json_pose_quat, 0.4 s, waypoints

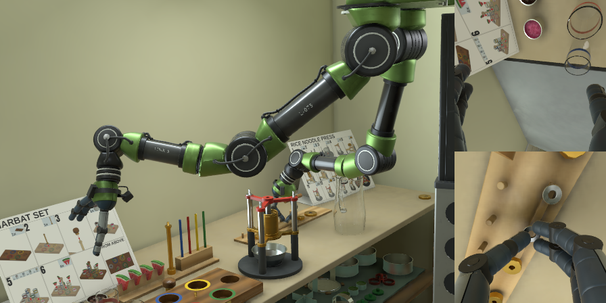R 539 -400 48, 0 0 -100, -98 -21 0, 2, tips 0 -8 145, 12 11 147, -12 10 147. L 728 505 276, 47 14 -87, -80 49 -35, 126, tips 0 75 145, 12 -74 147, -12 -74 147. Base. Camera -213 1584 744, 44 -88 -20, -90 -43 -5
{"right": {"position": [0.539, -0.400, 0.048], "rotation": [0.002, 0.778, -0.629, 0.000], "gripper": 0.002, "thumb": [0.000, -0.008, 0.145], "index": [0.012, 0.011, 0.147], "middle": [-0.012, 0.010, 0.147]}, "left": {"position": [0.728, 0.505, 0.276], "rotation": [0.245, -0.501, 0.828, -0.063], "gripper": 0.126, "thumb": [0.000, 0.075, 0.145], "index": [0.012, -0.074, 0.147], "middle": [-0.012, -0.074, 0.147]}, "base": [0.000, 0.000, 0.000]}

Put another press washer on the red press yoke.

{"right": {"position": [0.514, -0.290, 0.161], "rotation": [0.000, 0.885, -0.466, 0.000], "gripper": 0.000, "thumb": [0.000, 0.011, 0.134], "index": [0.012, -0.006, 0.139], "middle": [-0.012, -0.006, 0.139]}}
